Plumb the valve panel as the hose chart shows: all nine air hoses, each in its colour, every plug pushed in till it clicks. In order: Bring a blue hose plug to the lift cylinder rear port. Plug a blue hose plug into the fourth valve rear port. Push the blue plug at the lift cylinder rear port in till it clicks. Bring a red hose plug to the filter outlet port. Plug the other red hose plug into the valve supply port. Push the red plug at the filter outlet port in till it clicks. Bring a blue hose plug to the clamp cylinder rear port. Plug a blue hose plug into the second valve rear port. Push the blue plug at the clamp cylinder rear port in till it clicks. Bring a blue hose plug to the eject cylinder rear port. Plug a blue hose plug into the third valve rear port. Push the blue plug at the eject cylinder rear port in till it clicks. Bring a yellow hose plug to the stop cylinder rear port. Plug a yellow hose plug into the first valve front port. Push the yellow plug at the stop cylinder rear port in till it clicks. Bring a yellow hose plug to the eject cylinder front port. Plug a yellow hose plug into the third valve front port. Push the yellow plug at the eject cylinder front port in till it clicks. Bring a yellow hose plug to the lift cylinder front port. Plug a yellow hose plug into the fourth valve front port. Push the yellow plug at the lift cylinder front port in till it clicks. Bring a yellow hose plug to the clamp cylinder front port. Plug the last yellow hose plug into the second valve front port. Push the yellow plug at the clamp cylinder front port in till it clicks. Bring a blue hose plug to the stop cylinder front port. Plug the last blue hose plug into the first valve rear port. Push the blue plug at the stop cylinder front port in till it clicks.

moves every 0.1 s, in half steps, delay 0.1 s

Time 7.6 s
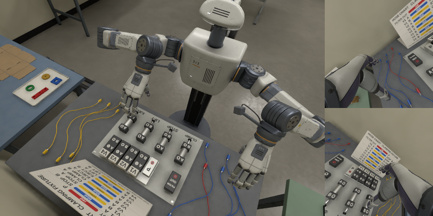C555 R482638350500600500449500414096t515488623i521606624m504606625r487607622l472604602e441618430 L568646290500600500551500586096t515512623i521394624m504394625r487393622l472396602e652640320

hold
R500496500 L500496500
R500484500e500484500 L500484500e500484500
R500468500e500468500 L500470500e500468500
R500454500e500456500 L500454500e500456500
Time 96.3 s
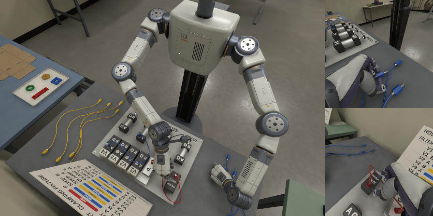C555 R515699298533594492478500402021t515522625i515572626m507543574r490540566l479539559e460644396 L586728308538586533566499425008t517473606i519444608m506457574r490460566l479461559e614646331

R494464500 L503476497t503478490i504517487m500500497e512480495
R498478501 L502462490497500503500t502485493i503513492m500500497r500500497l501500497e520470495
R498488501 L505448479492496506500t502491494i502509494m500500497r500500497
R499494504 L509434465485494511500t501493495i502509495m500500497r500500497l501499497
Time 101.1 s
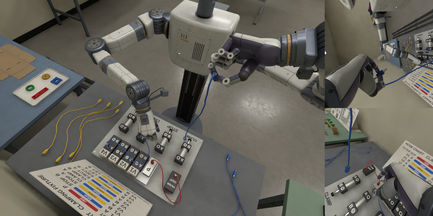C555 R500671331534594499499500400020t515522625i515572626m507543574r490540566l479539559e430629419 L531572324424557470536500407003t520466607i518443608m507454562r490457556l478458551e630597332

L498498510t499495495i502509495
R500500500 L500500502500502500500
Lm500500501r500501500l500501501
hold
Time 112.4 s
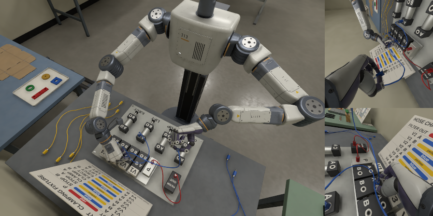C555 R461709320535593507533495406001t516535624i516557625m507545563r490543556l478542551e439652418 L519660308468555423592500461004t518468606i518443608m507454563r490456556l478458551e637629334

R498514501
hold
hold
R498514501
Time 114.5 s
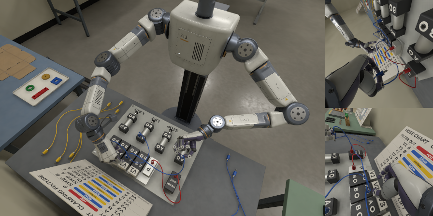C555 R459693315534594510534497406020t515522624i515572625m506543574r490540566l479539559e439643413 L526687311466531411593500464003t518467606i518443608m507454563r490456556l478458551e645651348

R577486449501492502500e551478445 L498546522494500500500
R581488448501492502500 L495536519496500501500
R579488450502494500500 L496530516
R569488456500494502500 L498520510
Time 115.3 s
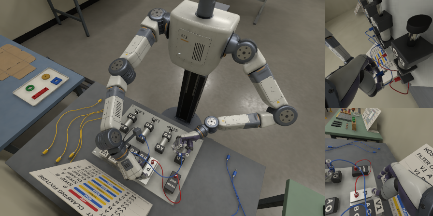C555 R486688298531594514542500409020t515522624i515572625m506543574r490540566l479539559e460636393 L526699317466526410594500465003t518467606i518443608m507454563r490456556l478458551e644661354

hold
hold
hold
L500506500
L502514500498500500500
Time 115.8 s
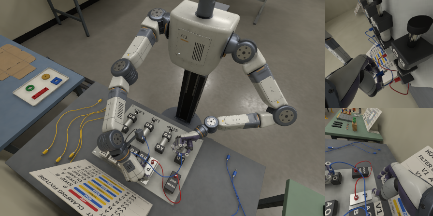C555 R487687297531594514543500410020t515522624i515572625m506543574r490540566l479539559e463636392 L526699317466526410594500465003t518467606i518443608m507454563r490456556l478458551e644661354

L502520500
L500520502
L500516502499500498500
L500516502
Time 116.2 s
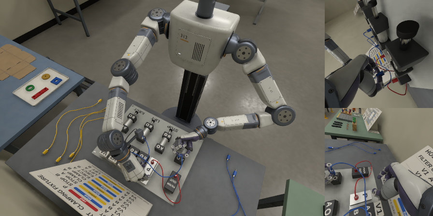C555 R487687297531594514543500410020t515522624i515572625m506543574r490540566l479539559e462636392 L526702317466525409594499465003t518467606i518443608m507454563r490456556l478458551e643663355

L500516500
L500516500
L500514500
L500512500
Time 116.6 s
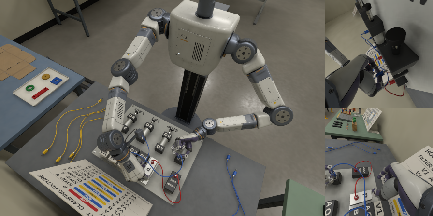C555 R487687297531594514543500410020t515522624i515572625m506543574r490540566l479539559e462636392 L526705317466525409594498465003t518467606i518443608m507454563r490456556l478458551e643665356

L501512502
L503512503
L503512503
L503514503t500492494i503513492
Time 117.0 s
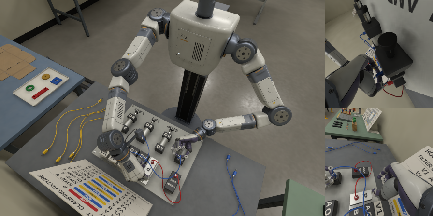C555 R487687297531594514543500410020t515522624i515572625m506543574r490540566l479539559e462636392 L526707317466525409594498465003t517467606i518443608m507454563r490456556l478458551e643666357

L503518503t500490493i503515490
L504520501t501487491i504517488
L502514500t501485489i504519486
Lt502483488i504521484
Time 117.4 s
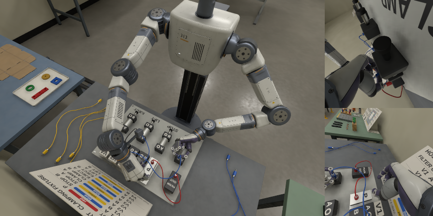C555 R487687297531594514543500410020t515522624i515572625m506543574r490540566l479539559e462636392 L526709318466525409594498465003t516467606i519443608m507454563r490456556l478458551e643667358

L502506500t503482487i505522483
L500500500
hold
R500500500
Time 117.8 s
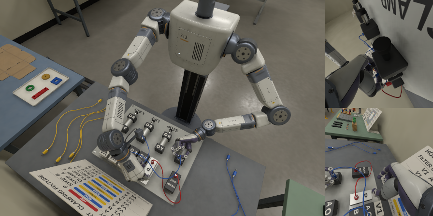C555 R487687297531594514543500410020t515522624i515572625m506543574r490540566l479539559e462636392 L526709318466525409594498465003t516466606i519443608m507454563r490456556l478458551e643667358

L501500502t502486490i504519487m500500499
Lt501490492i503515490m500500498r500500499l500499499
L500500500t500495495i502512493
L500498500t500497498i501507496m500500499
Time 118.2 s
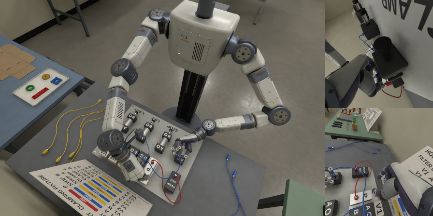C555 R487687297531594514543500410020t515522624i515572625m506543574r490540566l479539559e462636392 L526709318467525409594498465003t516466607i518443608m507454562r490456555l478458550e643667358

Lt500499500i500501500m500500501r500500501l500501501
L500496500t500502500i500498500r500500501
Lt500504501i500496500
L500496502t500507499i499491499m500501502r500501501l501500501
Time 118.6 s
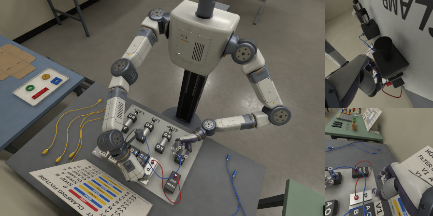C555 R487687297531594514543500410020t515522624i515572625m506543574r490540566l479539559e462636392 L526708318466525409594498465004t516467607i518442608m507454562r490457556l477458551e643667358

L502498507t500508499i499490499m500501506r500501502l501501504
L505496514t500505499m500500507r500502506l501501503
L510492525m500500506r500501504l501502505
R504500501 L512488532t501500500m500501505r500503504l500500503
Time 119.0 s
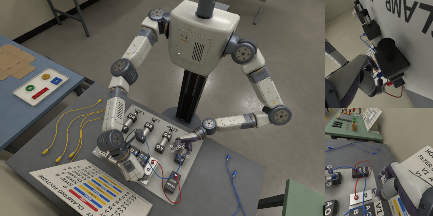C555 R487687297531594514543500410020t515522624i515572625m506543574r490540566l479539559e462636392 L527708319466525409594498465017t516476606i517432607m507455567r490458559l478459554e643667358

R511500505500498500500 L513484536504500499500m500501504r500502504l500500503e515482498
R524502512500496500500 L514478533509500496500m500501503
R540502521500492500500 L513470524514500493500l500500502
R555502528502490500500 L509466515521500489500r500499501
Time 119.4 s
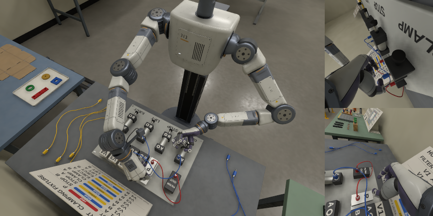C555 R490687298531594515544500410020t515522624i515572625m506543574r490540566l479539559e461636393 L530705326467529410594498465017t517476606i517431607m507456573r490461564l478460558e646663358

R568502534502488500500 L507460506528500487500m500500501r500499501l501500501
R579504539500486500500e485510509 L504456499533500484500r500499501l501501501
R582506542500484500500e487506509 L505454495535500484500
R578508541500484500500 L505456495535500484500
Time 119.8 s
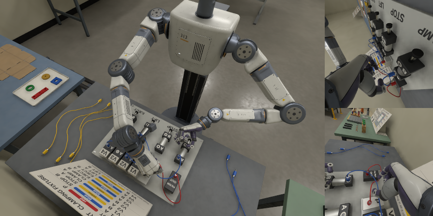C555 R503688305529594518551500414020t515522624i515572625m506543574r490540566l479539559e458639395 L531697328470547417593496464017t517476606i517431607m507457574r490460565l479460559e647653351

R570512534500488498500 L505458495535500484500
R559522529500490498500 L510460494535502482500
R545534524500492500500 L520466493537502483500
R532544519 L534478490537502483500
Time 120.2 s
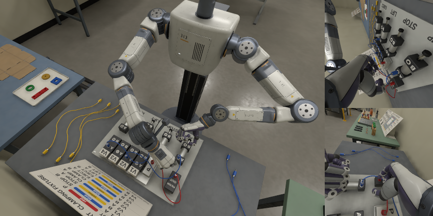C555 R517691312527594520559500419020t515522624i515572625m506543574r490540566l479539559e457642396 L533689328476568431592494462017t517476606i517431607m507457574r490460566l479461560e647640344

R523550514500498500500 L545488487535504482500
R519550513 L555494485535504482500
R517542513 L564500483535504484500
R517534515 L566502484535506484500
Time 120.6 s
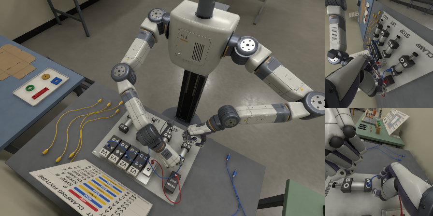C555 R523700315527594521561500421020t515522624i515572625m506543574r490540566l479539559e460647397 L542687326484585450591492459017t517476606i517431607m507457574r490460566l479461560e651630344

R517524515e499506504 L568504482535506482500
R515516512 L566504484535506482500
R510510509 L567506482535506482500
R507506506 L566506484535506484500
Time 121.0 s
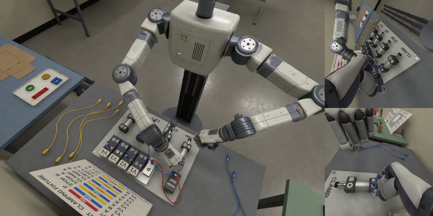C555 R526705318527594521561500421020t515522624i515572625m506543574r490540566l479539559e460649398 L556688323494596473588492453017t517476606i517431607m507457574r490460566l479461560e655625347

L567506482535506484500
R502502500 L565512481535506482500
L560520482534506482500
Ri499499500 L558534484534504482500
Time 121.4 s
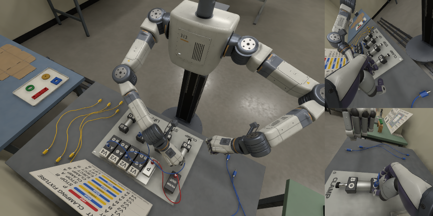C555 R527706319527594521561500421020t515522624i515572625m506543574r490540566l479539559e460650398 L570689320504600497585495448017t517476606i517431607m507457574r490460566l479461560e655625347

L553548485534502482500
L549562486534500482500e465522475
L547570485531500483500
R500500500 L545570487529500483500
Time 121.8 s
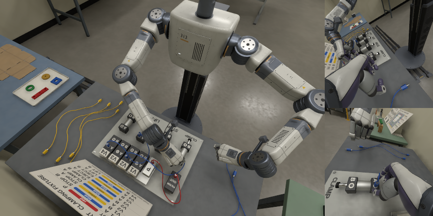C555 R527706319527594521561500421020t515522624i514571625m506543574r490540566l479539559e460650398 L581698318516597520584498445017t517476606i517431607m507457574r490460566l479461560e650629343

L538564489527500484500
Ri500499500 L529550491522500487500
L522536493515500491500
Ri501500500 L514522495508500494500
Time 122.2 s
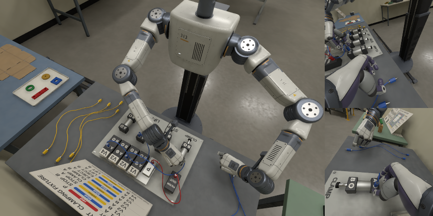C555 R527706319527594521561500421020t515522624i514571625m506543574r490540566l479539559e460650398 L590711316525589539584500445017t517476606i517431607m507457574r490460566l479461560e642636339

hold
hold
L500500500
hold
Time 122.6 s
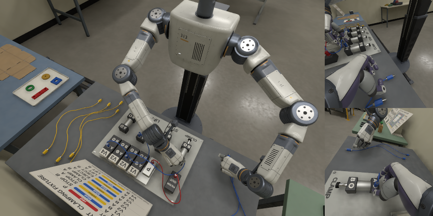C555 R527706319527594521561500421020t515522624i515571625m506543574r490540566l479539559e460650398 L592713316528587542584500445017t517476606i517431607m507457574r490460566l479461560e639638338

Rt500503500i500497500
Rt500505500i500496500 L503504503
R500502500i500496500 L506510508
Rt500504500i500495500 L511518515500498500500
Rt500504500i500495500 L517524521502496500500
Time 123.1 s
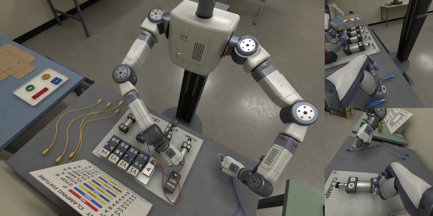C555 R527707319527594521561500421014t515527624i516568625m506543574r490540566l479539559e460650398 L592715317528587542584500445017t517476606i517431607m507457574r490460566l479461560e640638338

Rt500504500i500495500 L520530526502494500500
Rt500504500i500495500 L520534528500494502500
Rt500504500i500495500 L517534523
Rt500504500i501495500 L513534516500498500500
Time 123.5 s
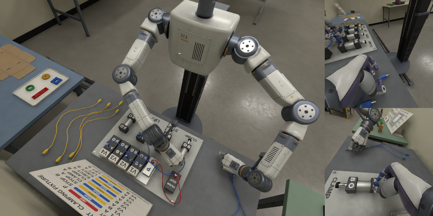C555 R527707319527594521561500421006t515532624i516562626m506543574r490540566l479539559e460650398 L596721322525587543586500449017t517476606i517431607m507457574r490460566l479461560e643639341

Rt500504500i501494500 L504530507
Rt500503499i500496499 L501526502e491506496
Rt501516495i502483494m500500498r500500498l500500499 L500520500
Rt503528489i505473487m500500497r500500497l500500497 L500514498
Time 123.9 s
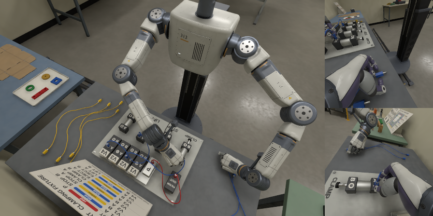C555 R527707319527594521561500421003t515533625i516558626m506543574r490540566l479539559e460650398 L597727324525586543586500449017t517476606i517431607m507457574r490460566l479461560e643641341

R500504500t503532486i506469484m500500497
R498510501m500500497r500500497l501501497 L500504500
R498514501m500500497r500500497 Lt499500501
R498518501m500500497l501501498 Lm499500500
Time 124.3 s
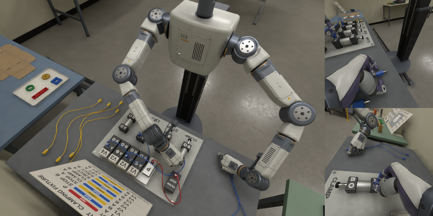C555 R527707319527594521561500421000t515535624i516557626m506544570r490540562l479540556e460650398 L597728323525587543586500449017t518475606i517431607m507457574r490460566l479461560e642642341

R498524501m500500497r500501497l500500498 Li499500501
R495528503 Lt498500501
R495530503m500500497r500501497l500500498
R495534503
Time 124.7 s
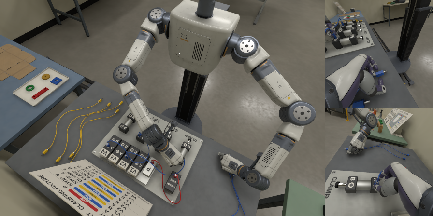C555 R527708319528594520561499421000t516536624i517558626m506544567r490541559l479540553e460651399 L597728324525587543586500449017t517475606i517431608m506457574r490460566l479461560e642642341

Rt503530486m500500497r500501498l500501498
R497526503
R499522504
R500516502m500501499r500501499
R500514502
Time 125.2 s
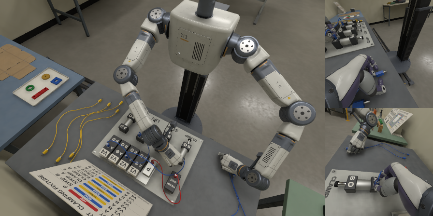C555 R527709319528594520561499421000t516536624i517558626m507544563r490542556l478541551e461652399 L597728324525587543586500449017t517475606i517431608m506457574r490460566l479461560e642642341

hold
R500514502
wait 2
R500508502t503528487i505471485 L500504500t500495500i501505500
R500504502t501515494i502484493m500499503r500500503l500500502
Rt500496499i499503498m500500506r500499504l500499503 Li500505500
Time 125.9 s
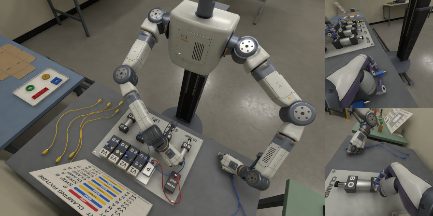C555 R527708319527594520561500421001t515536624i516558626m507545563r490542556l478541551e461651399 L597728324525587543586500449016t517475606i517432608m506457574r490460566l479461560e642641341

R500504500t500487501i499513500m500499510r500498508l501498507 Li500505500
R496500499t500486501i499514500r500499504l500499504 Li500505500
R495494495i499513501m500500505l500500502 Lt500498500i501505500
R490486491t500496500i500508500r500500502l500500502 Lt500497500i501505500
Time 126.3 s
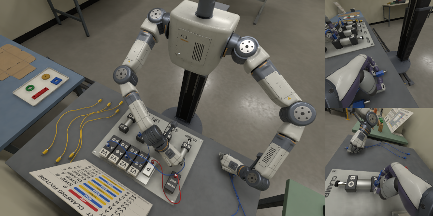C555 R526709319527594521561500421016t515525624i515568625m507543572r490541563l478540557e460651399 L597728323525587543586500449008t518470606i518438608m506457574r490460566l479461560e642641341

R487478486r500499503 Lt500496500i501505500
R483464485t500501500r500500502 Lt499500500i500501500
R483452485i500497500r500500501l501500501 L500502500t500491496i501509495m501500498r500500499l500500499
R485446488i500496500 L500500500t501481490i503518489m501500497r500500497l500500497
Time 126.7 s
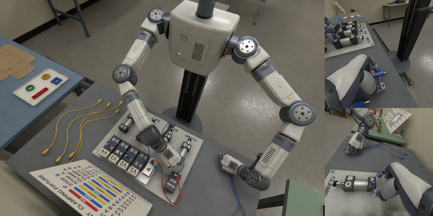C555 R524704317527594521561500421024t515521624i515576625m507544574r490540565l478540559e460649398 L597728323525587543586500449005t518469607i519441608m506457574r490460566l479461560e642641341

R490446491i500496500r500500501e487466495 L500494500t503475485i505522484m500500497l501500497
R493456494 L500482498t502480489i504519488m500500497r500500497
R495470497 L501472496498500501500t502484491i503515491m500500497r500500497l501499498
R498486500 L502456486495498505500t501489494i502511494m500500497l501500498
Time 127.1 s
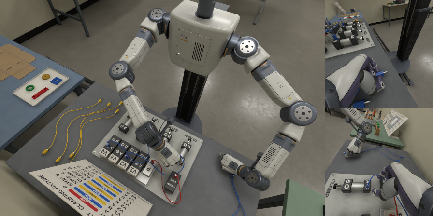C555 R522695315527594521561500421021t515522624i515572625m507544574r490540566l479540559e458643397 L597727323525587543586500449002t518467606i519443607m506457571r490460563l479461557e643641341

R498492501500502500500 L504442476490498506500i502510494m500500497r500500497l500500498
R497496503 L505428462485498509500m500500497l500500498
R497498503500504500500 L506420452481498510500m500500497r500499497l500500498
R497498505500504500500 L506412444478498513500
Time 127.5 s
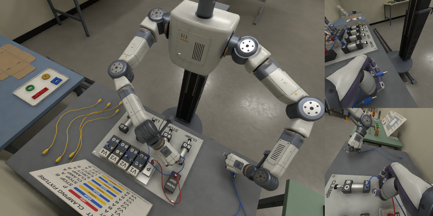C555 R521691315527594521560500420021t515522624i515572625m507544574r490540566l479540559e457642397 L598715319521590537587500450002t518467607i518443608m506457566r490460559l479460554e648635343

R495496505500506500500 L507406440478498513500m500499498l500499498
R495494505500506500500 L508406438478498515500
R492492506500508500500 L506408437476498514500r499499499
R492492508500508498500 L503410439474498514500e511472505
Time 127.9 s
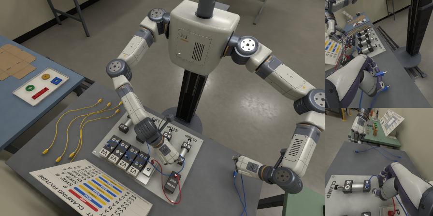C555 R520690316528594520557500418021t515522624i515572625m507544574r490540566l479540559e454641398 L599697306512597523587501451002t518467607i518443608m506456564r490459557l478459552e653628345

R492492508500510498500 L500410436474498514500m500499499r500499499l500499499e506472501
R491492510500510500500 L494412434473498516500
R489490510500510500500 L490416434473498516500
R489488512500512500500 L488416433473498516500
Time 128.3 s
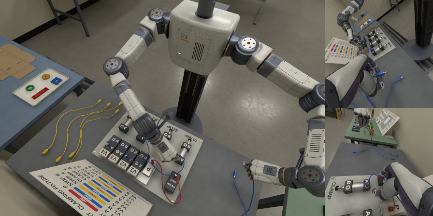C555 R518689318530594518551500414021t515522624i515572625m507544574r490540566l479540559e451640401 L599678292501600504588501452003t518467607i518443608m506455563r490458556l478458551e654623346

R487488511500514500500 L486418433471498515500
R487486511500514500500 L484418432471498517500
R487486511500512500500 L482418433471498517500
R487486511500512500500 L476422442471496517500
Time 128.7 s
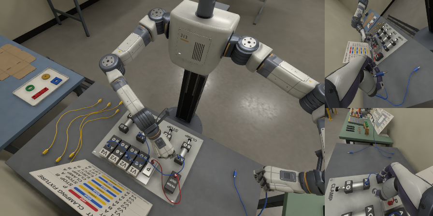C555 R516686320531594515543500410021t515522624i515572625m507544574r490540566l479540559e446639404 L595661277490598485588502453003t518467607i518443608m506455563r490458556l478458551e652621343

R487486511500514500500 L463424449469496517500r499499500
R486486513500514498500 L450428462467496516500t501488494i502512493e497484495
R484486513500512500500 L435430471466498518500t501490495i502511494
R482486512500512500500e480484515 L427432479466498520500t501488494i501512493
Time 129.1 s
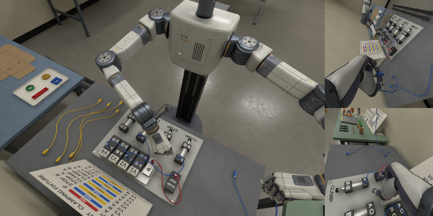C555 R513683322533594512535500406021t515522624i515572625m507544574r490540566l479540559e442637407 L588645266479591464589503455003t518467607i520443608m506455563r490457556l478458551e649618341

R485484511500514500500e480480515 L424434483468498521500t502486492i500514491
R485486511500514500500 L431434487471496517500t502483490i504516489
R485484511500514500500 L441428487474498514500t502484490r500499499
R484484513500512500500 L457418491481500512500t501487492i502514491
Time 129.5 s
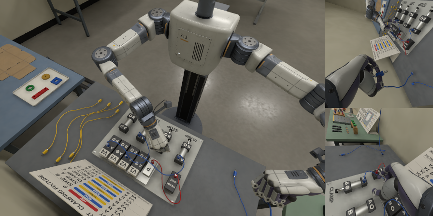C555 R510680324534594508526499403021t515522624i515572625m507544574r490540566l479540559e438633410 L573631262469577445590504456003t518466606i519443608m506455563r489457556l478458551e648617340

R484484513500512500500 L470410495487502509500t501490495i502511493
R482484512500514500500 L486402497492504506500
R482484512502514500500 L496400499495506503500e470462482
R483484510502512500500 L499400504498510501500
